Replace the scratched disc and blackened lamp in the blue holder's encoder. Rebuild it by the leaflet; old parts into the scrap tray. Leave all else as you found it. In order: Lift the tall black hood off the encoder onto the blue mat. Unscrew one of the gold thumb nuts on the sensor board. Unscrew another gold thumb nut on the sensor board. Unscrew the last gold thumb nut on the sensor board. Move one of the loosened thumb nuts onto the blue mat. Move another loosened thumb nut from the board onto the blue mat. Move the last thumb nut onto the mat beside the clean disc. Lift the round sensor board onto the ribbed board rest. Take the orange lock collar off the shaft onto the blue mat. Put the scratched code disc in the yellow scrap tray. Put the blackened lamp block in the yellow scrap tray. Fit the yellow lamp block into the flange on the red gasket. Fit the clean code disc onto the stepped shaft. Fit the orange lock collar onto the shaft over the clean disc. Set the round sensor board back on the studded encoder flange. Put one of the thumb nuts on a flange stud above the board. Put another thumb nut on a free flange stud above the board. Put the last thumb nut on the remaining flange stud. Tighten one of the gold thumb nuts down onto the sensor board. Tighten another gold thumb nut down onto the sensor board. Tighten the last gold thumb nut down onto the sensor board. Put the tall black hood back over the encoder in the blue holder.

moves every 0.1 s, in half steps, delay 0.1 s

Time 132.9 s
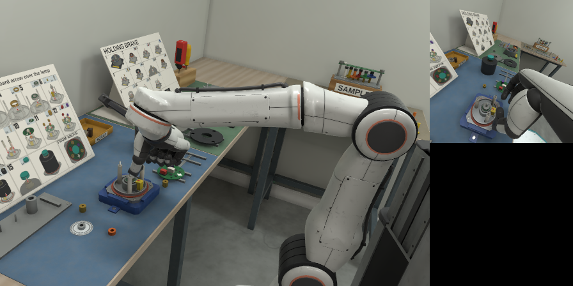C527 R475631462474595514538496593012t524543655i525591657m509562605r486558593l469556585e585559403

R449502442499440483500
R450512443500440486500
R452524444502440485500
R449538442506440487500
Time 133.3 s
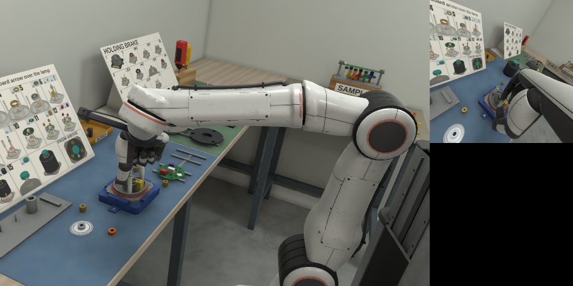C527 R465631449483598505494494600012t524543655i525590657m509562605r486558593l469556585e584559404

R443552436506440487500
R444558435507442488500
R453556443505450491500
R469542459503464495500
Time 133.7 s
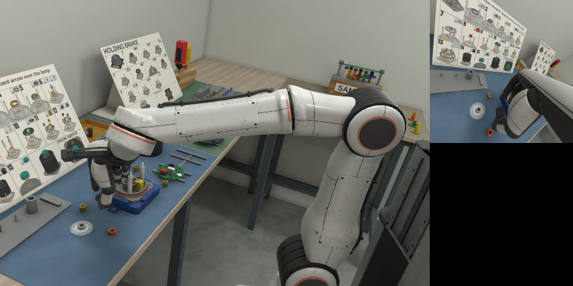C527 R453642436494600505451493587012t524543655i525590657m509562605r486558593l469556585e578558405

R487520483
R499504497499496502500
hold
hold
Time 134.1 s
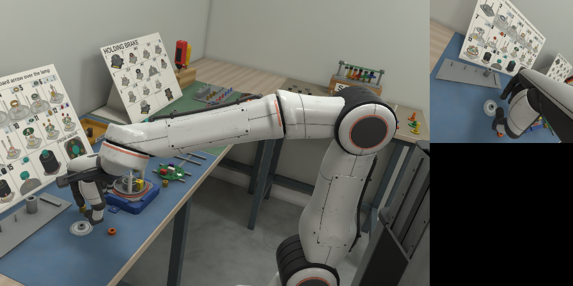C527 R449647431496600506438493578012t524543655i525590657m509562605r486558593l469556585e576558405

hold
R496516502
R493532503
R491540504
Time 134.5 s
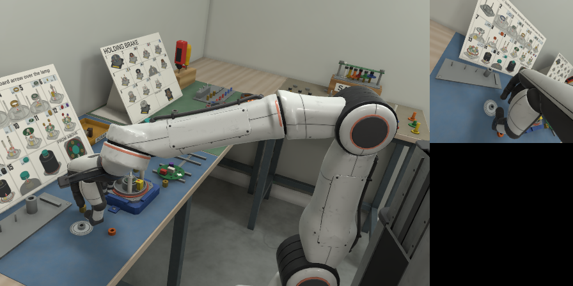C527 R449648431496600506437493578012t524543655i525590657m509562605r486558593l469556585e575558405

R492536502
R496528502
R502518501
R502512501
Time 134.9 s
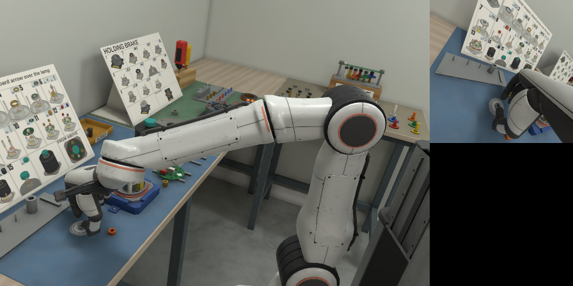C527 R447656431496600506437493578012t524543655i525590657m509562605r486558593l469556585e571558405

R500510500
hold
hold
hold
